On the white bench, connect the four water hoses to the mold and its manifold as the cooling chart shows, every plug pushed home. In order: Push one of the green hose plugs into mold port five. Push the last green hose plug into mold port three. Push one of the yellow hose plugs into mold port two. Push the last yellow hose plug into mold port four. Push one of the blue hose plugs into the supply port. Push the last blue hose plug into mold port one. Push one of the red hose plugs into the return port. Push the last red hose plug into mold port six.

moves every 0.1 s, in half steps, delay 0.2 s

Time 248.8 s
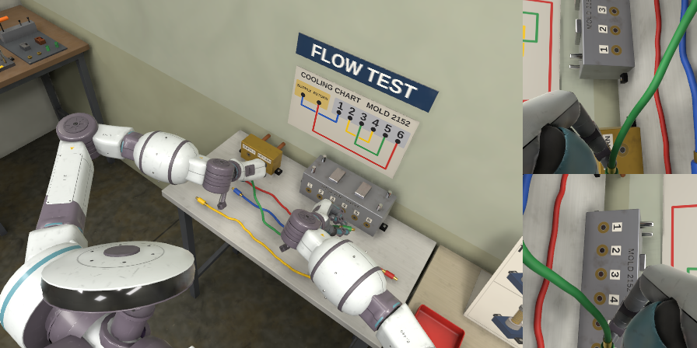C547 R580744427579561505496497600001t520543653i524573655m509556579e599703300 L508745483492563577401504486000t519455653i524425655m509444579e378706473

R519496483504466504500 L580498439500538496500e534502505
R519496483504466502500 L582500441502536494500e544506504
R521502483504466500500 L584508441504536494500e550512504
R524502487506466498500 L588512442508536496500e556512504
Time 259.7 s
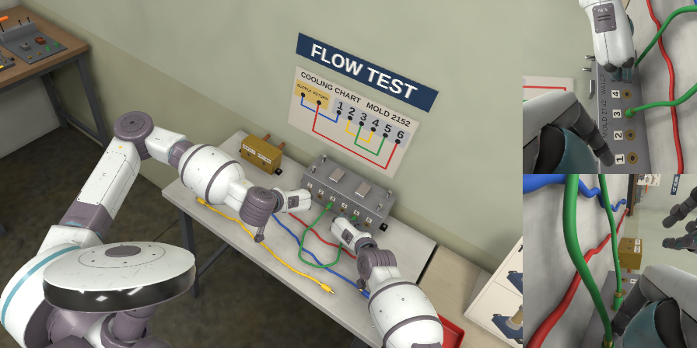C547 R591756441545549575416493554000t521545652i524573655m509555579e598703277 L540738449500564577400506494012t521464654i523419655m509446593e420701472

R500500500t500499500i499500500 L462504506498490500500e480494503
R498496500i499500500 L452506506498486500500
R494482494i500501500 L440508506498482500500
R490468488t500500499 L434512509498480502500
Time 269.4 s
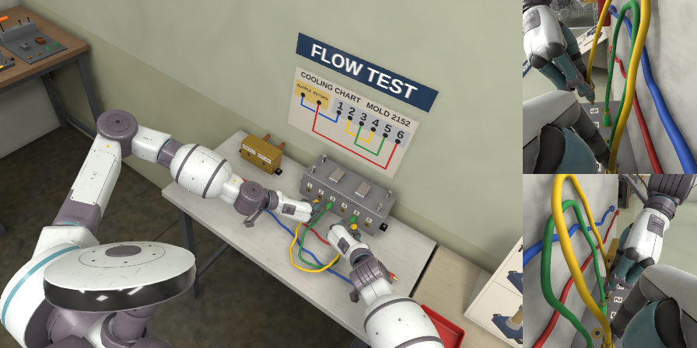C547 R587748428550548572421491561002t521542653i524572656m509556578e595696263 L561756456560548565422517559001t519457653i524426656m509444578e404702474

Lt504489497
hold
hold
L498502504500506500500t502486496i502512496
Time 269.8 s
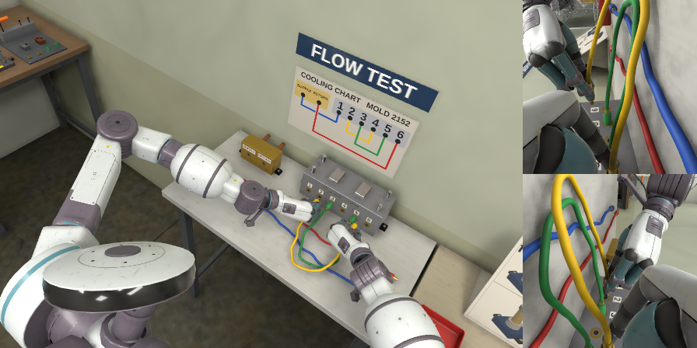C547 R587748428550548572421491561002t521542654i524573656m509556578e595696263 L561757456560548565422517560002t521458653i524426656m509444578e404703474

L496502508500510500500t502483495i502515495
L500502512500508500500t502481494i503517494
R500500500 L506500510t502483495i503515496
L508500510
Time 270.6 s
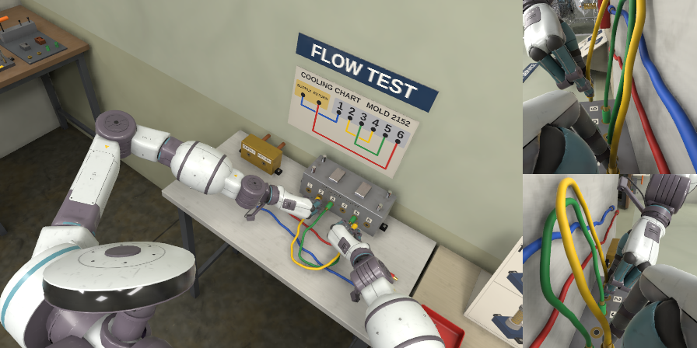C547 R587748427550548572421491561002t521542654i524573656m509556578e595696263 L562757459563548561425517564001t522457653i524426656m509444578e403703474

Lt502478492i504522492
Lt503472489i505528489
L504500506t504464485i507535484
L508502510t505460482i508539481
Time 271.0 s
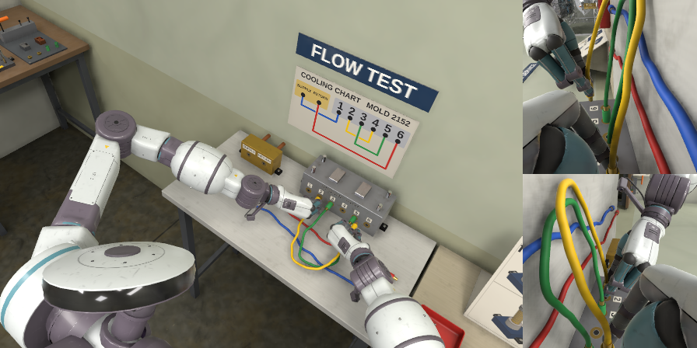C547 R587748427550548572421491561002t521542654i524573656m509556578e595696263 L562757459563548561425517564001t522457653i524426656m509444578e403703474

L511502516
L513502518
L515502519
R502502502 L517504523
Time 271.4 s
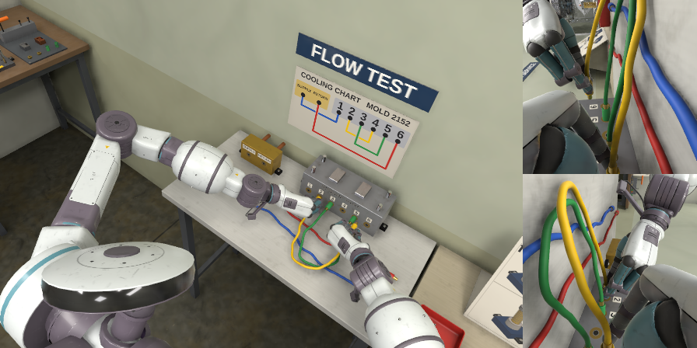C547 R587748427550548572421491561002t521542654i524573656m509556578e595696263 L563757460563548561425517564000t522456653i524426656m509444578e404703474

L517504525t504462482i508540480
L517504525
L517506525
L513506520
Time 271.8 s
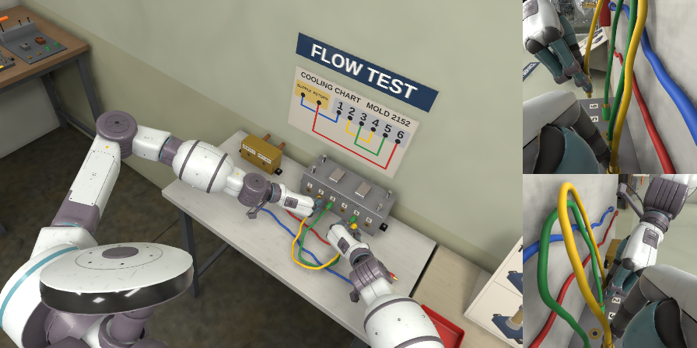C547 R587748427550548572421491561002t521542654i524573656m509556578e595696263 L564757462563548561425517564000t524456653i524427655m509444578e405703474

L509504514
L504504508e500500500
L500504502e496494500
L496502498e496498500
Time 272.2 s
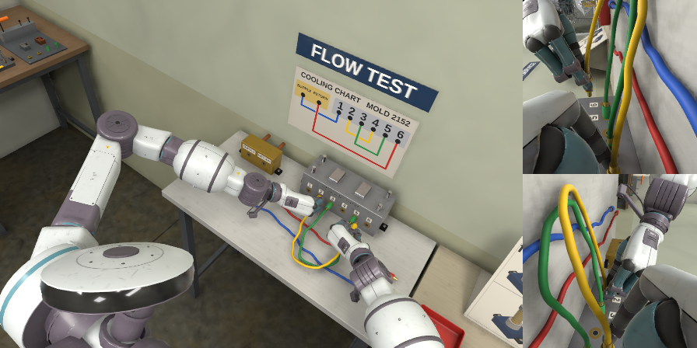C547 R587748427550548572421491561002t521542654i524573656m509556578e595696263 L564757461563548561425517564000t524457653i524427655m509444578e405702474

hold
L498500498
hold
hold
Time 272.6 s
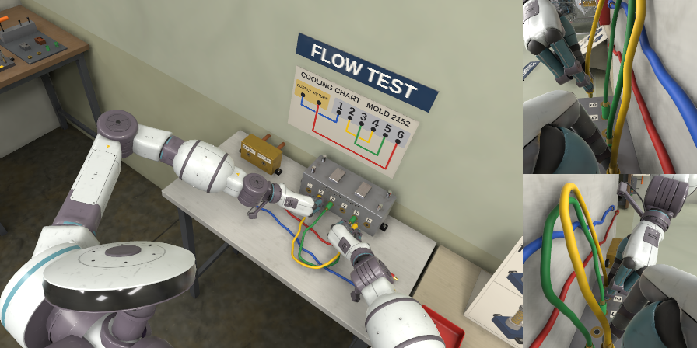C547 R587748427550548572421491561002t521542654i524573656m509556578e595696264 L564757461563548561425517564000t523457653i524427655m509444578e404702474

Lt502479493i504521492
L500500498t501500500i500501500
L500500500t500501500i500499500
Rt502513497i501490497 L498496500
L494484494t500500499i500500499
L487468486i500500499
L477454481498492500500t500505500i499496500m500500501
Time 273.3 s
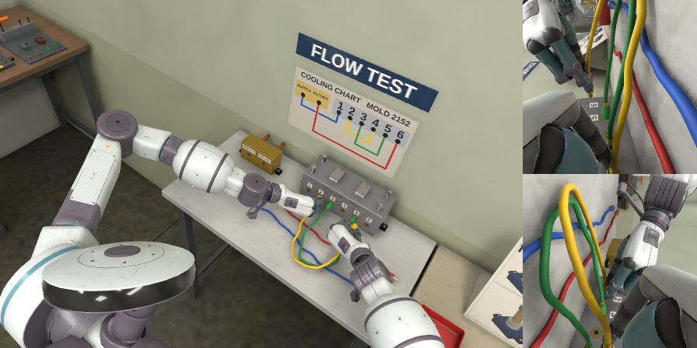C547 R587749427550548572421491561002t521542654i524573656m509556578e595696263 L564757461563548561425517564004t523459654i524425656m509444578e404701474

L467450479496484502500t499507500i499493500m500500502
L461460484494476504500m500501508
R498500502 L458474490492468504500t499503500m500503508e498458492
R486500513 L456484496492466504500i500499500m499501509
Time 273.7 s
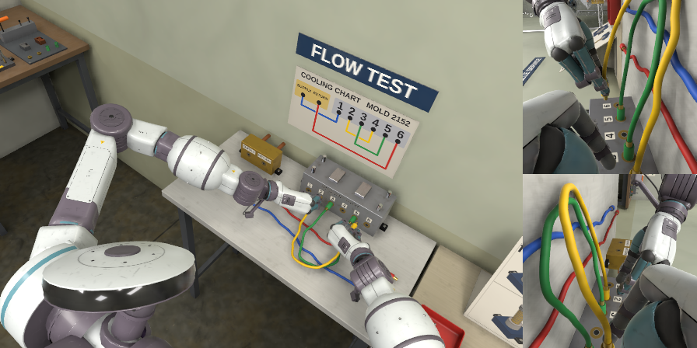C547 R587748427550548572421491561002t521543654i524573656m509556578e595696264 L558747458557549565420518557010t523463653i523421655m509445580e401693473

R471500523 L456484496492464504500t499500500m499500506
R451504538 L456484498490464504500m500498505
R442508548 L458484496490464504500m500500503
R460526546t502513496i502488496 L458484498492464504500m500500503e518468491
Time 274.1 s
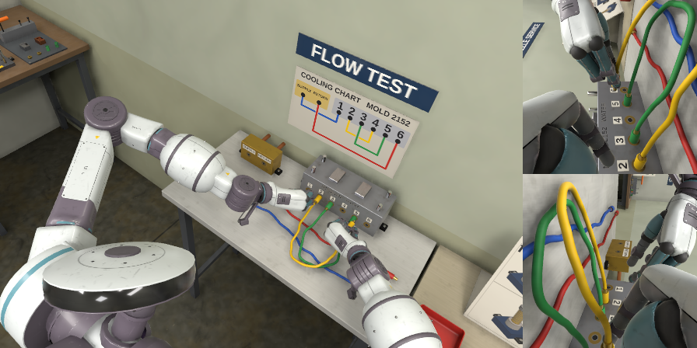C547 R583748431550548572421491561002t521543654i524573656m509556578e597700269 L547743457538555574408519534012t522465653i523419655m508446590e401687472

R485540535t502515495i502486495 L458484498492464506500
R505534526t502517494i503484494 L460486496492466506500
R515518521t502518494i503482494 L466486495494470504500
R509506514t502512496i502488496 L474490499496478502500
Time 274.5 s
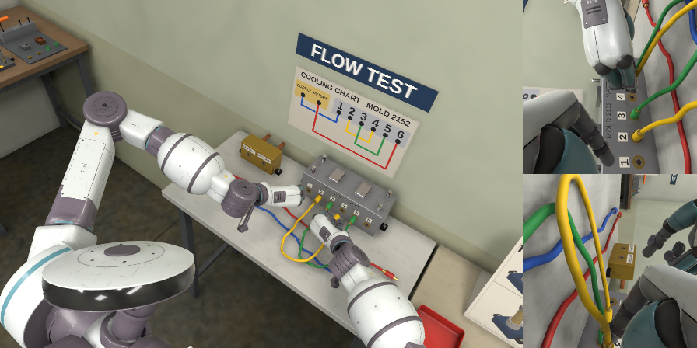C547 R576755440550549572421491561001t521543654i524573656m509556578e599708278 L537740457517561577402517508012t521465653i523419655m508446593e404681470

Rt501511497i501489497 L482494501498484502500
R500500500
hold
Ri502489497
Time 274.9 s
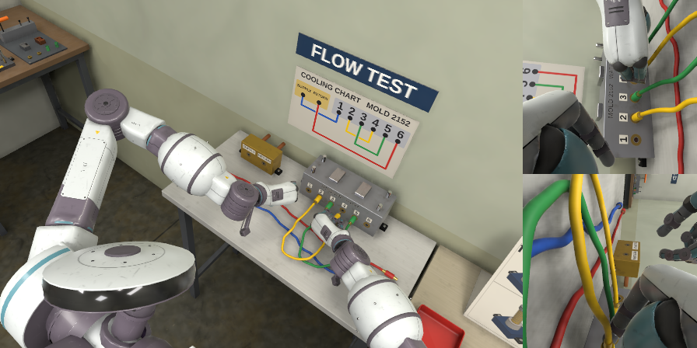C547 R577756443550548572421491561002t521543653i524573656m509556578e599708280 L531738456505563577401516493012t521465653i523419655m508446593e405680470

L500500500
hold
R504500504502500498500
R508502508
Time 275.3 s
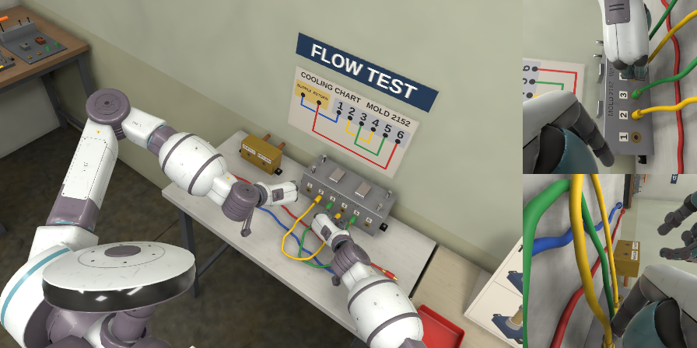C547 R577756443550548572421491561002t520543653i524573656m509556578e599708280 L531738456504563577401515493012t521465653i523419655m508446593e406679470

R508502510502500498500
R508500512
R508500512
R508500512
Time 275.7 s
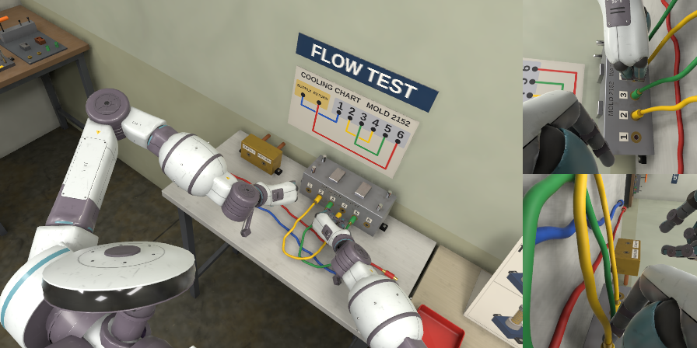C547 R579756444551547573421491561002t520543653i524573656m509556578e599709281 L531738456504563577401515493012t521465653i523419655m508446593e406679469

hold
Rt502513496i502488496
Rt502515495i502486495
R502500502t502517495i502484495
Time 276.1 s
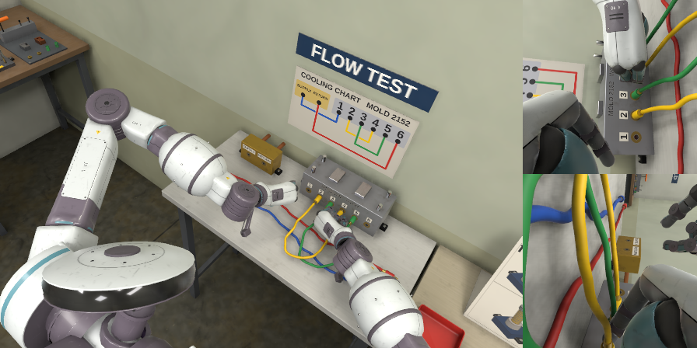C547 R580756446551547573421491561002t521543653i524573656m509556578e599709282 L531738456504563577401515493012t521465653i523419655m508446593e406679469

Rt502520494i502481494m500500501
R504500506t504528489i505472489
R508502510t505535485i507466485
R513502514t505538482i507462482
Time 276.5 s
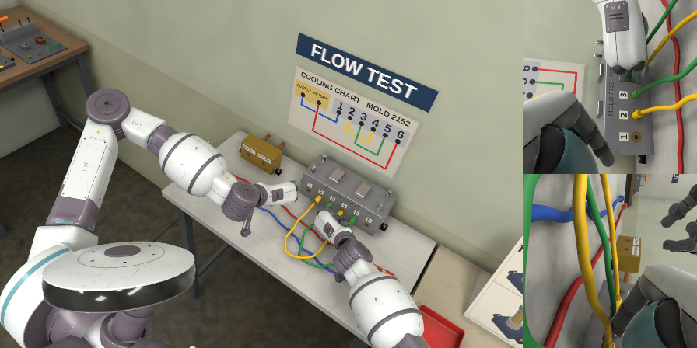C547 R580756446551546573421491561001t521543653i524573656m509556578e599709282 L531738456504563577401515493012t521465653i523419655m508446593e406679469

R515502517t505539481i508460480
R515502517
R517504519t505537483i507459479
R519504521
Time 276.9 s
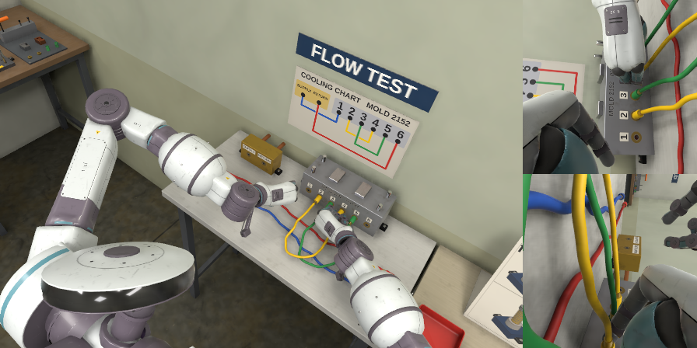C547 R581756447551547573421491561000t521545653i525573656m509556579e599708284 L531738456504563577401515493012t521465653i523419655m508446593e406679469

R519506521
hold
hold
R510504512
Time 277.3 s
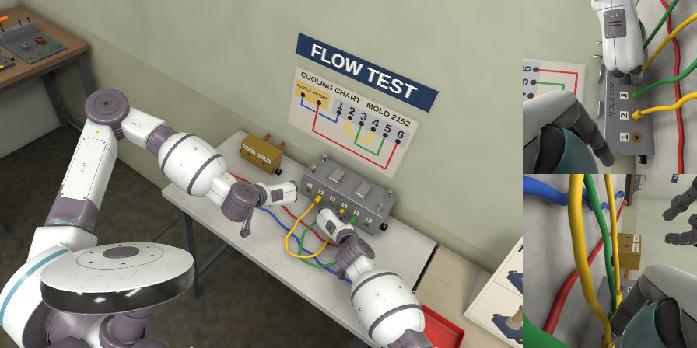C547 R582756448550547573421491561000t522544653i525572656m509556579e599708285 L531737456504563577401516493012t521465653i523419655m508446593e406679469

R506504506
R502504502
R498502496
hold
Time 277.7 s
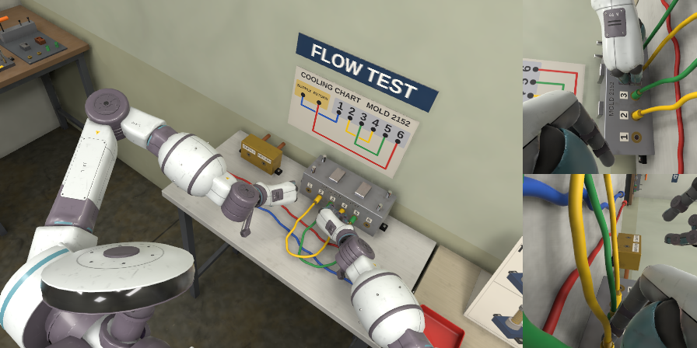C547 R582756448551546573421491561000t521544653i525572656m509556579e599708284 L531738456504563577401515493012t521465653i523419655m508446593e406679470

hold
R498500498
Rt505534485i506463482m500500499
Rt504528489i504470487 L500500500498498500500
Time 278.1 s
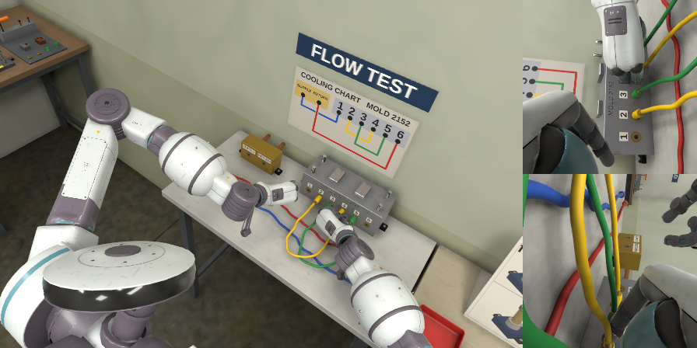C547 R582756448551546573421491561000t520544653i525572656m509556579e599709284 L531738456504563577401515493012t521465653i523419655m508446593e406679470

R498500498t501510497i501489497m500500499 L496500502498496500500
R500500500t500499500i499500500m500500501 L490502504498494502500e504492496
Ri499501500m500500501 L482504507498488502500
R500496500t501500500 L478506509498484502500
R496482494t501500500i501500500 L474510511496480502500
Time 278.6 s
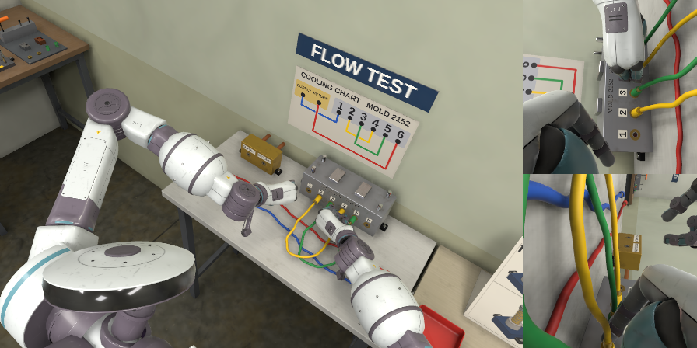C547 R582756448551546573421491561003t520542653i525574656m509556579e599709284 L530738457501564576402514489012t521465653i523419655m508446593e406678469

R489464484t501498499i500502499 L471510513496478502500
R487454469500510502500t501494500i499506499m500499504 L469508513496476504500e510496498
R488456458498520504500t500493500i498507499m500500507 L467510513498476504500e512492496
R494472456496528506500m500500507 L469510513500476506500
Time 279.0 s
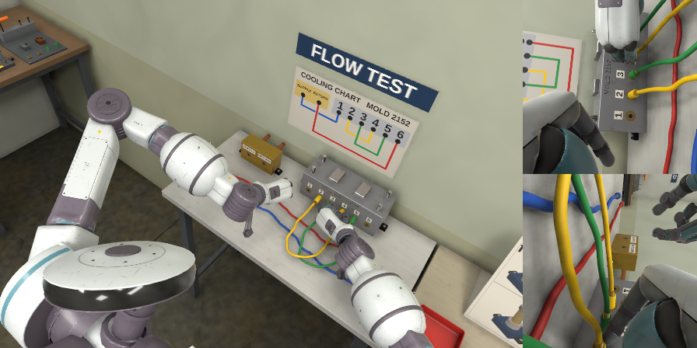C547 R580751446551546572422491561004t521541653i525575656m509556579e599706280 L523740460489567574404513474012t521465653i523419655m508446593e407679469

R502486458496534506500t500498500m500500507 L469514517498474506500
R504496460496538506500i499500500m500500503 L469516519500474506500
R506494458496538506500m500500503e500508494 L469518519502474506500
R506494458496538506500m500500503e500496502 L471518517504476508500
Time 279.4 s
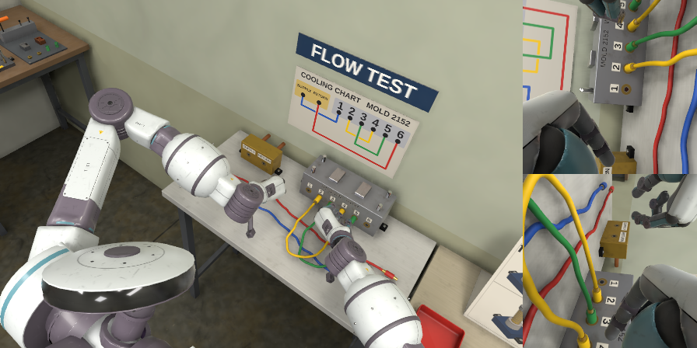C547 R580746435564551558438490577013t521535653i523582655m509555588e599710276 L515743463473567569411509456012t521465653i523419655m508446593e409679469

R506494458498538506500e500496508 L471520515506476510500
R504496460496538506500e503498514 L473522517508478510500
R506496460496538506500m500499502e501492520 L475524519510478510500
R506496460496538504500 L479524517510480510500
